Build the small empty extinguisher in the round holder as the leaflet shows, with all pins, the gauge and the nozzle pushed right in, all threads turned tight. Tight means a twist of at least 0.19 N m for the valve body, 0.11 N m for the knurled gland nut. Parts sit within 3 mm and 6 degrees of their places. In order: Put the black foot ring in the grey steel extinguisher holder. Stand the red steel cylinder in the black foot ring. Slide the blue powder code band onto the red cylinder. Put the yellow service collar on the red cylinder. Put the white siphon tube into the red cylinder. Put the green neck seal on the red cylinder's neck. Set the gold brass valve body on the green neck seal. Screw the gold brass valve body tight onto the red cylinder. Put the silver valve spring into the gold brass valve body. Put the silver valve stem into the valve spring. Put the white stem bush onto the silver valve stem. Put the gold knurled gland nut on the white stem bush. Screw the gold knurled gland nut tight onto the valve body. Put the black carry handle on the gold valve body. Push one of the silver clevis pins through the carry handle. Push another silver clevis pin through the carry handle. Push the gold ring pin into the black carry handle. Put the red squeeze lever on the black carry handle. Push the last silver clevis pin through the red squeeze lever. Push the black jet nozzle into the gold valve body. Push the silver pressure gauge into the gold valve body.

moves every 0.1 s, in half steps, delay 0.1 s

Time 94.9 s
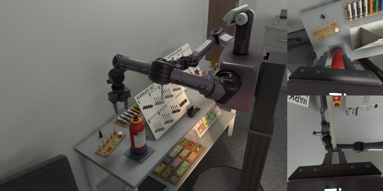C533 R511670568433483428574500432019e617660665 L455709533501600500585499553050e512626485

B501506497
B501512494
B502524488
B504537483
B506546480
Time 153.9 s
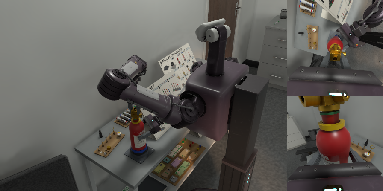C533 R473737516412534466464500593083e574689601 L475701517500600501589500455032e467614443

L502500499500594500500
L502500499500608500500e512484505
L502500499500612500500
L502500499500612500500
L502500499500612500500e512484509
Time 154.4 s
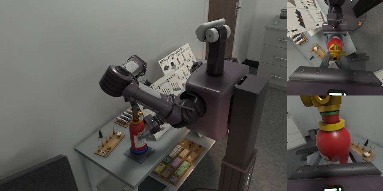C533 R473737516412534466464500593083e574689601 L475701517501600501517501401032e469611444

L502500499500612500500
L503500498498612501500
L503500498498612501500e500500509
L502500499500612500500
L501500497500612500500e498502508
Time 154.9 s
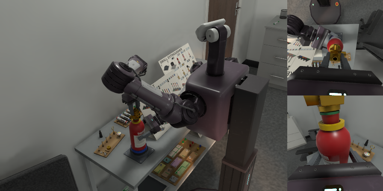C533 R473737516412534466464500593083e574689601 L475701517501600500422500437032e471608445

L502500499498612501500
L502500499498612501500
L502500499498612501500e501500506
L501500497498612501500e494508506
L501500497498612501500
